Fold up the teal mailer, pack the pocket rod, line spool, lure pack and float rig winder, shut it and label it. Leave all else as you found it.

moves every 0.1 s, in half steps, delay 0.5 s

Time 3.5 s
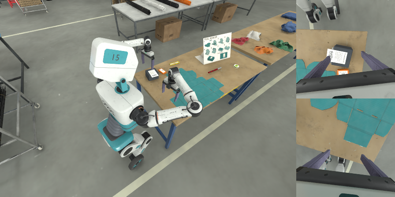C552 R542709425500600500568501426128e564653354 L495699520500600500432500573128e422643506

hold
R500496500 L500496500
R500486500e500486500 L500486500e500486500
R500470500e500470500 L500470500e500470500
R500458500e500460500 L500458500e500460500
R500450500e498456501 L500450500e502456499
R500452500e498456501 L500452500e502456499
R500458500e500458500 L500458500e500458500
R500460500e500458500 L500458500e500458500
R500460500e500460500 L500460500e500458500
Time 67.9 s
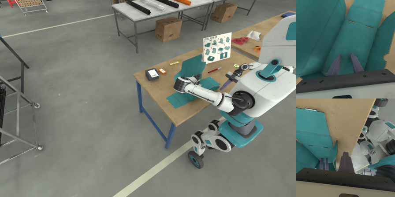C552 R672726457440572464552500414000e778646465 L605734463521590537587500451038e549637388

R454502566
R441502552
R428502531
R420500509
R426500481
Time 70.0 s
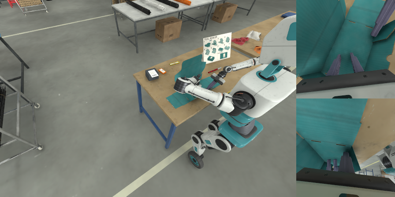C552 R641732463439571464552500414000e751656485 L605734463521590538587500451038e548637388

R565496576
R556494581
R535494594
R509496603
R489500607
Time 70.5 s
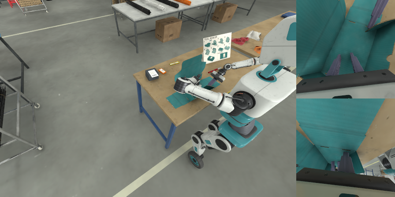C552 R648732476439571463552500414000e755656483 L605734463521590538587500451038e548637388

R479502608e430510531
R474504606e416510532
R462506598
R448510584
R432512541
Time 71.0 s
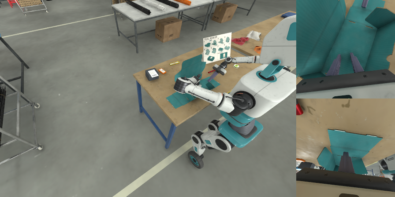C552 R655730501439570463552500414000e752657484 L605734463521590538587500451038e548637388

R425512494
R454512462
R494508445
R527506441502514499500
R538508437500528500500
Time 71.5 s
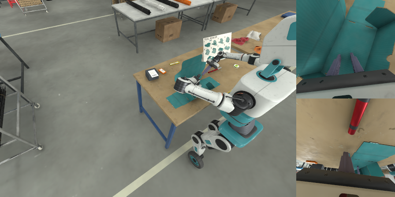C552 R644731523439570462552499415000e726661490 L605734463521590538587500451038e548637388

R529512429497540499500
R517508432499550498500e591460470
R507502444500546500500e559456480
R494498462498532501500e523466493
R486500473498522501500e501480502
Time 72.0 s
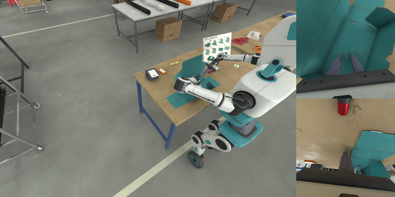C552 R644732509436571471542501409000e743659487 L605734463521590538587500451038e548637388

R485504478497520499500e493488505
R486504475497520499500e497494503
R482502475498520501500e497514499
R470502477498524501500
R459502481500528500500
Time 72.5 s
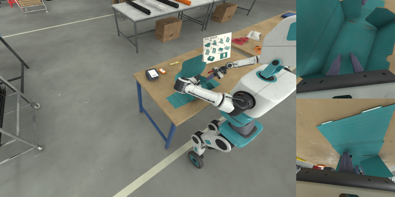C552 R644732496430571496507501400000e756650483 L605734463521590538587500451038e548637388

R452502486500530500500e472566500
R439500502498522501500e453558507
R425500517e436534518
R444502517501502502500e451510516
R477500507e481504505
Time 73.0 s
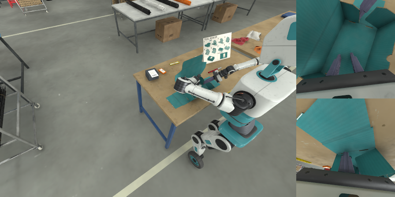C552 R638733489431571510486500401000e754656483 L605734463521590538587500451038e548637388

R497502503500500500500
hold
hold
hold
hold
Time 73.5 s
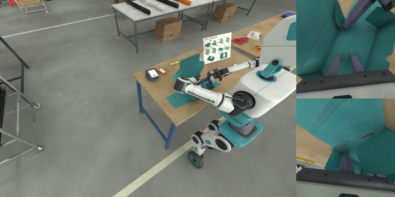C552 R625732490431571517476500403000e743664486 L605734463521590538587500451038e548637388

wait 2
R501504502
R535504497500496500500
R576504491500492500500
R576504497499484498500
R550502509499476496500
R535500519499474496500
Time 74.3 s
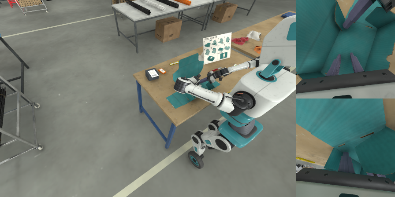C552 R625732490431571517476500403000e743664486 L605734463521590538587500451038e548637388

R534498521499474496500
R537488518500472489500
R539472502502466476500
R546464498504462464500
R556466507507462461500
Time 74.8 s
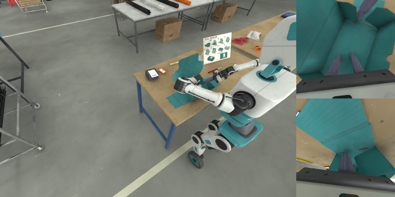C552 R641732490431572506492501400000e756654482 L605734463521590538587500451038e548637388

R563472519509462460500
R566472527510464458500
R552478523509472467500
R524492512504486483500
hold
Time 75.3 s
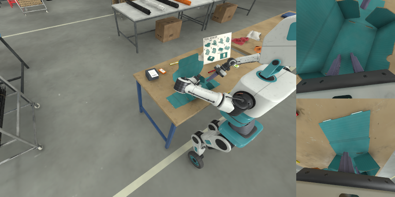C552 R654725492450586490524502403000e757644483 L605734463521590538587500451038e548637388

hold
hold
hold
hold
R498504505
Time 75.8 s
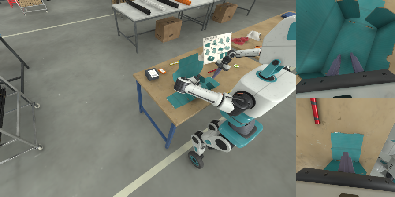C552 R664720496472595487543501410000e754640485 L605734463521590538587500451038e548637388

hold
R497504503
hold
hold
R535514525507494485500
R569524547515490471500
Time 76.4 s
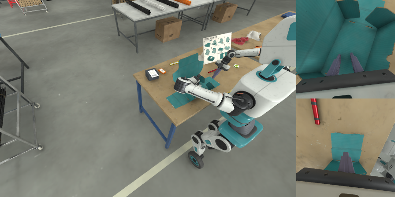C552 R664720497472595487543500410000e753640485 L605734463521590538587500451038e548637388

R578528554516488468500
R572530550514488469500
R548534536511492477500
R524538519508496486500
R507540508
R498538501
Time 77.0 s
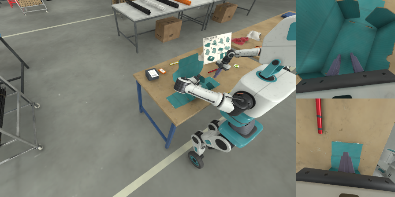C552 R676724504488599494548501412000e753639485 L605734463521590538587500451038e548637388

R496532500
R496526500
R489514498
R483506494
R477506489
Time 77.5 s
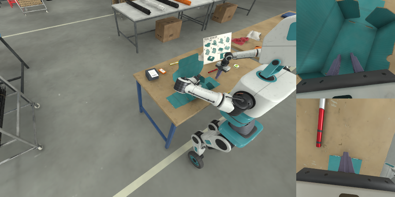C552 R683734509500600500552500415000e750642487 L605734463521590538587500451038e548637388

R479506491
R479506489
R479504489
R479494489
R476484488
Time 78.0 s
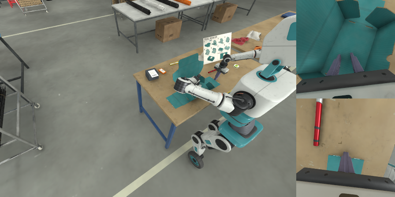C552 R681736508501600501551500414000e748643488 L605734463521590538587500451038e548637388

R474474486e499486503
R471472485e498486501
R470474483e498490501
R468478482e496494501
R465482481e491492504 Le502516506
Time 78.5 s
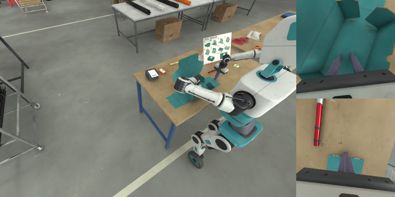C552 R681735508503600502551500414000e747642488 L605734463521590538587500451038e548637388

R463486480
R468494482
hold
hold
hold
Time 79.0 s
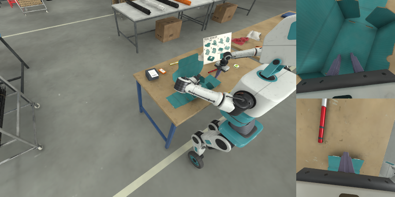C552 R679727506503600502551500414000e746639488 L605734463521590538587500451038e548637388

hold
hold
hold
R486512492487498518500 L501532497496500501540
R483516489477500534500 L501532497496500501540
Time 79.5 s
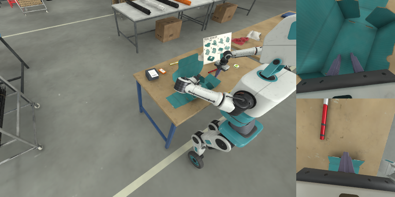C552 R676725505502600502551501414000e746638489 L605734463521590538587500451038e548637388

R491518493474500540500 L501532497498500501540
R495520498475500541500 L501532497497500499540
R499522503475500541500 L503532497496500500540
R507522506474500540500 L504528492496500501532
R510524509476502539500 L495512493
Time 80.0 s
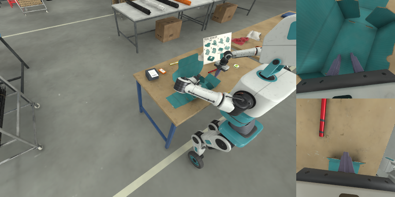C552 R674727503489599493552500414000e750640487 L605734463521590538587500451038e548637388

R512524510479502536500 L493486492
R509514507488500524500 L488446490
L487410488
L489400483e491442459
L489404483498502501500
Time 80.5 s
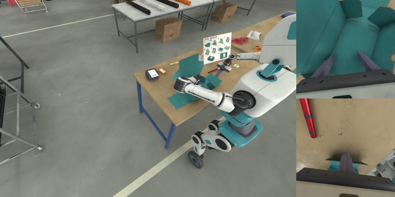C552 R675733504453584471551499414000e761648480 L605734463521590538587500451100e548637388

L484428480494510507500
L474454478487520511500
L467480474482528515500
L462496474479534519500
L458506473476536522500
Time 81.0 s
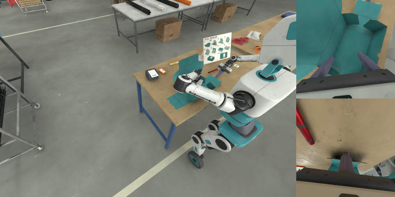C552 R676734505445576467551500414000e762651479 L601713459521591537587500451100e546625378

L455510472477538524500
L455512472477538524500
L457510476478536521500
L474504486486522514500
L492502495
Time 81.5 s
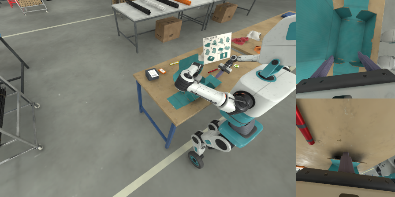C552 R676734505445577467551500414000e762651479 L592707452513598516570502429100e547620379

hold
hold
hold
hold
hold
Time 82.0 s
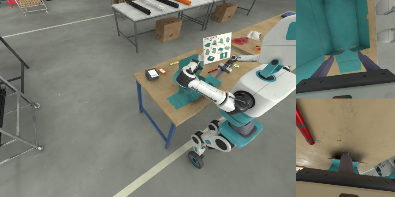C552 R676734505445577467551500414000e762651479 L584708447501600500551499414100e550619384

R501500497
hold
R502500499
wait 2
L506504498500500500526
L511510494500498500500e503496503
L512512493500496500500
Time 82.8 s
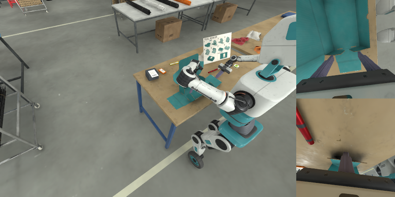C552 R676734504445577467551500414000e762651479 L584709447500600500551500414100e550619384

L511510496
L507516497
L502522499
L500524500
L500522500
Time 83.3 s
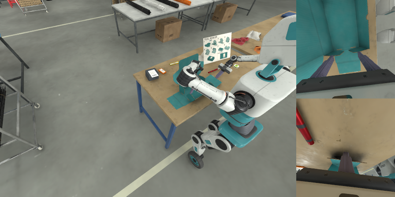C552 R676734504445577467551500414000e762651479 L585710446500600500552500415102e550619384

L499516498
hold
L499516496
hold
L499518496498500501460
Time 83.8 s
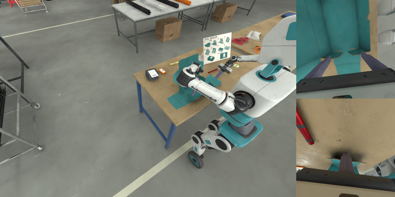C552 R677734504445577467551500414000e762651479 L586714446500600501552500415126e550621385

L499524496498500501460
L499530496498500501460
L500536494
L499540492
L499534492497500499460
L498528494497500499476
hold
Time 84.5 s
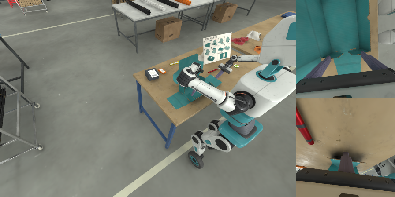C552 R677734504445577467551500414000e762651479 L586714447500600501552501415125e550621386

hold
hold
R476486481499496503500
R452472464500490506500e492490507
R451466465509482507500
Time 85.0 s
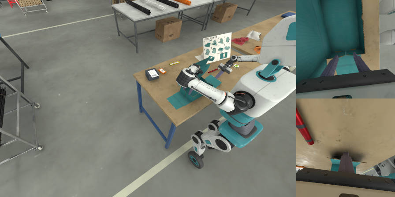C552 R677734504445577467551500414000e762651479 L586717446500600500552500415061e550622387

R463468475517476506500
R472470483526470505500
R477472485530464506500
R480476486530460501500
R482478487531460497500
